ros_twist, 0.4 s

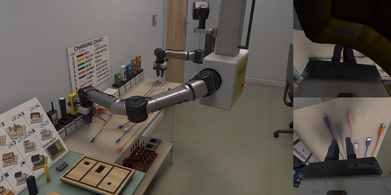R 557 -264 82, 1 -9 -100, -99 -12 0, 22. L 587 524 41, 8 1 -100, 12 -99 0, 11. Base. Camera -365 1472 768, 47 -78 -41, -86 -52 0

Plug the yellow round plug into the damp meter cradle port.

right_twist: {linear: {x: 0.000, y: 0.000, z: 0.000}, angular: {x: 0.00, y: 0.00, z: 0.00}}
right_gripper: {position: 0.022}
left_twist: {linear: {x: 0.008, y: 0.002, z: 0.000}, angular: {x: -0.02, y: -0.01, z: 0.00}}
left_gripper: {position: 0.000}
cmd_vel: {linear: {x: 0.000, y: 0.000}, angular: {z: 0.000}}
